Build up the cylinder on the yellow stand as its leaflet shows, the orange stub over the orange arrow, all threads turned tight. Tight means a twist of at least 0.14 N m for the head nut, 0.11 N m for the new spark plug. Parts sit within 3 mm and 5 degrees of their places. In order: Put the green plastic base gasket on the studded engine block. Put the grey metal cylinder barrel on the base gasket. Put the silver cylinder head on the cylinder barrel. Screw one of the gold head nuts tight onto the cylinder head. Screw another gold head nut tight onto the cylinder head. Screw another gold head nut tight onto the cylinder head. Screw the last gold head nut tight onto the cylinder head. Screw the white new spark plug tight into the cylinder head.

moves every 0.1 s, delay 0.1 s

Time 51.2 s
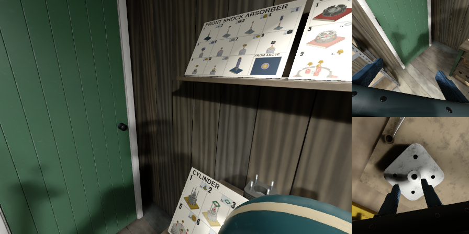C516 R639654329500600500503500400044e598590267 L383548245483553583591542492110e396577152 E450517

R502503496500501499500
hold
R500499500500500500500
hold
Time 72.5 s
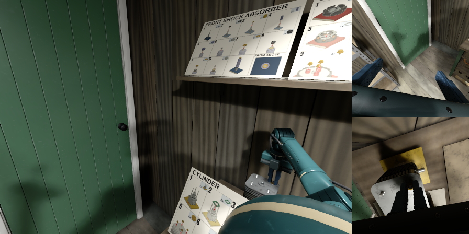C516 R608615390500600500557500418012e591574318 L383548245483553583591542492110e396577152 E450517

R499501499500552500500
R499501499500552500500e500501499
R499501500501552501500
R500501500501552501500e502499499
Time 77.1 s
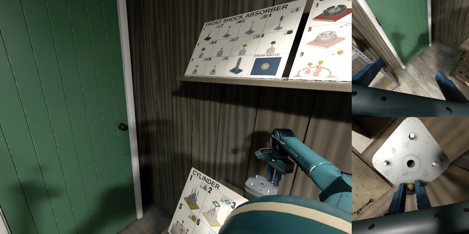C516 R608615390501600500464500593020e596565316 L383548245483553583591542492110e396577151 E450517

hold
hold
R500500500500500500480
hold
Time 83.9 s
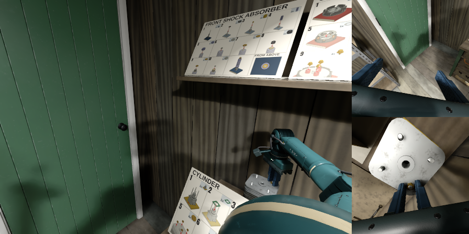C516 R608615390500600501494499600020e596565316 L383548245483553583591542492110e396577152 E450517

R500500499500470500500
R500500500500490500500
R500500500
R500500500500500500480
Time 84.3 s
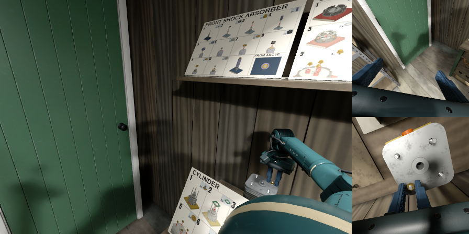C516 R608615390501600500440500580020e596565316 L383548245483553583591542492110e396577152 E450517

hold
hold
hold
R500500500500504500500
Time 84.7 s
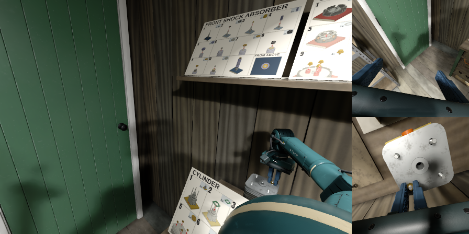C516 R608615390500600500440500580013e596565316 L383548245483553583591542492110e396577151 E450517

R500500500500523500500
R500500500500542500500
R501500500500551500500
R501500500500553500500
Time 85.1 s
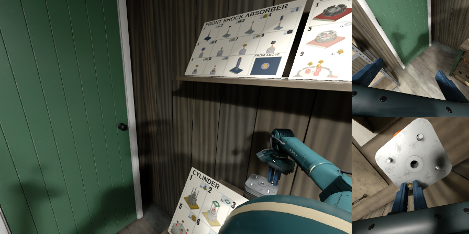C516 R608615390500600500469500595012e596565316 L383548245483553583591542492110e396577151 E450517

R501500500500553500500
R501500500500553500500
R501500499500553500500e497508501
R501500499500553499500
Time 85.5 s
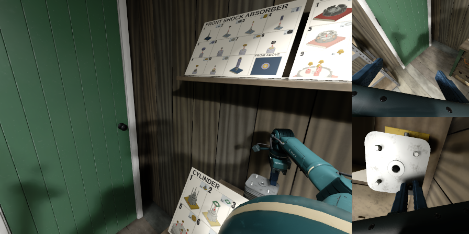C516 R608615390500600500539500592012e595567317 L383548245483553583591542492110e396577151 E450517

R500500499500553499500
R500500499500553499500
R500500499500553500500
R500500499500553500500
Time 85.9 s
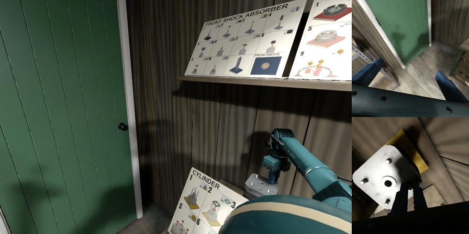C516 R608615390500600500596500526012e594570317 L383548245483553583591542492110e396576151 E450517

R500500499500552500500
R500500499500552500500e494509502
R500500499500553500500
R500500499500553500500
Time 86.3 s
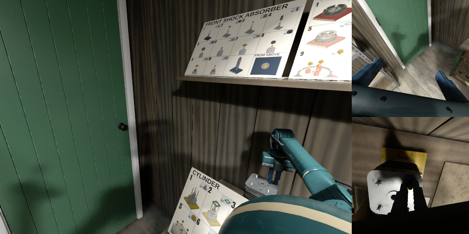C516 R608616390500600500586500449012e592573318 L383548245483553583591542492110e396577151 E450517

R500500499500553500500
R500500499500553500500e499502502
R500500499500553500500
R500500500500552500500e500500500
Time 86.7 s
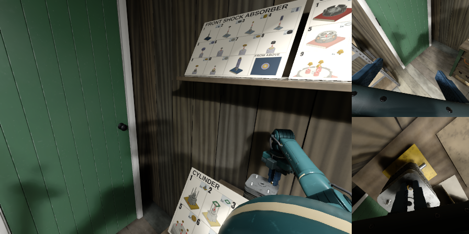C516 R608616390500600501522500402012e591575318 L383548245483553583591542492110e396577151 E450517

R500500500500553500500
R500500500500553500500e499501501
R500500500500553500500e501498499
R500500500500553500500
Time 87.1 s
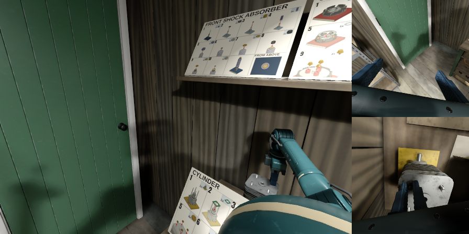C516 R608616390501600500454501411012e590575319 L383548245483553583591542492110e396576152 E450517

R500500500501552500500
R500500500501549500500
R500499500500531500500
R500499500500511500500
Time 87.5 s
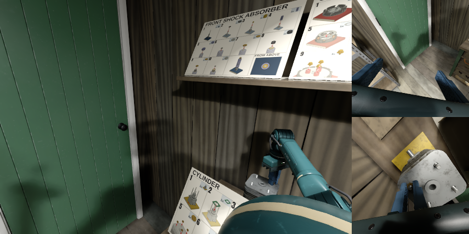C516 R608616390501600500404501471012e589577319 L383548245483553583591542492110e396577151 E450517

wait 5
R501499500
hold
hold
R501499500500500500510
